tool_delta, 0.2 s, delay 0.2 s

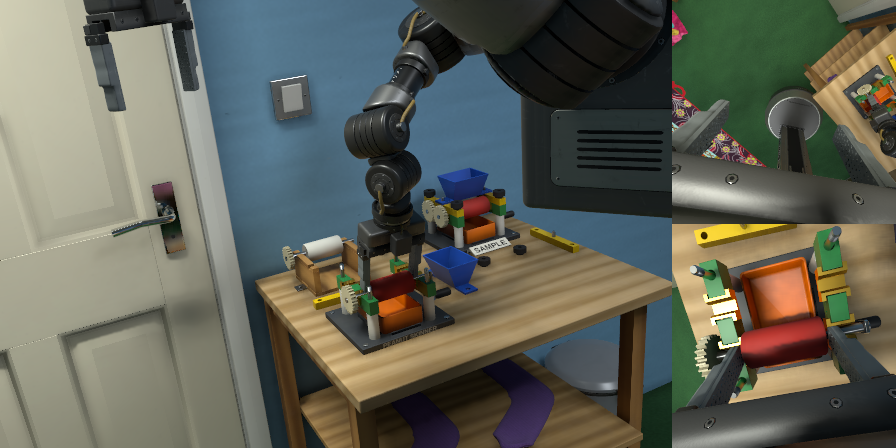R 38 507 1086, -10 97 23, 91 0 41, 89. L -229 93 791, 0 100 0, 53 0 85, 110. Base. Camera 611, -4 34 94, 99 12 0

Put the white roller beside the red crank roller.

R506500491500501500509 L500500500 B500500500
